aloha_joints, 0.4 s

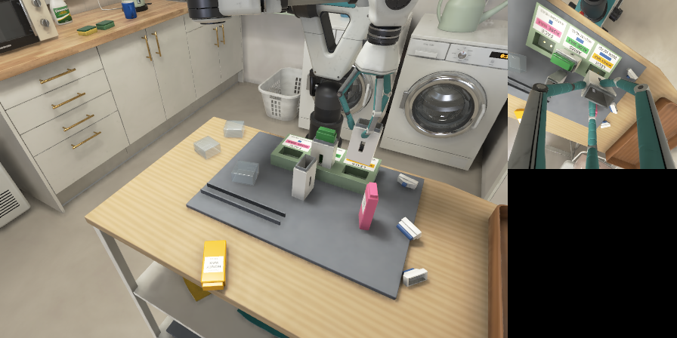R joints 99 -2 -83 118 99 -93 27, 319 201 192, 1 0 -100, -6 100 0, 33, tips 0 -20 197, 21 12 199, -21 12 199. Torso joints 361. Base. Camera 989 346 601, -63 -44 -64, -55 83 -3
[1.730, -0.042, -1.449, 2.052, 1.725, -1.622, 0.473, 0.19, 0.000, -0.020, 0.197, 0.021, 0.012, 0.199, -0.021, 0.012, 0.199, 0.361, 0.000, 0.000, 0.000]

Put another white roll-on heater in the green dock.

[1.671, -0.038, -1.522, 2.080, 1.648, -1.576, 0.490, 0.11, 0.000, -0.009, 0.194, -0.010, 0.003, 0.188, 0.009, 0.003, 0.188, 0.361, 0.000, 0.000, 0.000]
